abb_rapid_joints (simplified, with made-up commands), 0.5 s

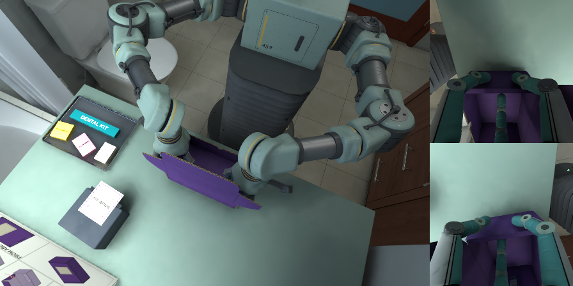R joints 105 29 -98 81 -113 111 58, 566 -168 57, 0 0 -100, -74 67 0, 43, tips 0 -30 146, 26 15 146, -25 15 146. L joints 104 12 -96 71 -112 111 50, 573 45 59, 0 -1 -100, 88 47 0, 45, tips 0 30 147, 27 -15 147, -26 -15 147. Torso joints 251. Base. Camera 770 7 745, -38 -11 -92, -38 93 4
T_ROB_R: MoveAbsJ [105.4,28.9,-97.9,81.1,-113.3,111.4,57.7], v10, fine, tool0;
T_ROB_R: g_MoveTo 43.2;
T_ROB_R: Set_thumb [0.0,-29.6,146.2];
T_ROB_R: Set_index [25.7,14.7,146.3];
T_ROB_R: Set_middle [-25.5,14.9,146.2];
T_ROB_L: MoveAbsJ [104.2,12.4,-96.1,70.6,-112.2,111.3,49.6], v10, fine, tool0;
T_ROB_L: g_MoveTo 44.5;
T_ROB_L: Set_thumb [0.0,29.8,147.0];
T_ROB_L: Set_index [26.7,-15.4,146.5];
T_ROB_L: Set_middle [-26.1,-15.1,146.6];
Set_torso [251.4];
Set_base [0.0,0.0,0.0];

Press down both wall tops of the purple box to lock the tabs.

T_ROB_R: MoveAbsJ [109.7,27.8,-98.6,78.5,-111.7,115.3,54.0], v80, fine, tool0;
T_ROB_R: g_MoveTo 42.9;
T_ROB_R: Set_thumb [0.0,-29.7,146.2];
T_ROB_R: Set_index [25.3,14.6,146.3];
T_ROB_R: Set_middle [-26.1,15.2,146.2];
T_ROB_L: MoveAbsJ [108.5,11.4,-96.6,67.7,-110.4,115.0,45.9], v100, fine, tool0;
T_ROB_L: g_MoveTo 44.3;
T_ROB_L: Set_thumb [0.0,30.5,146.8];
T_ROB_L: Set_index [26.8,-15.6,146.7];
T_ROB_L: Set_middle [-26.6,-15.2,146.4];
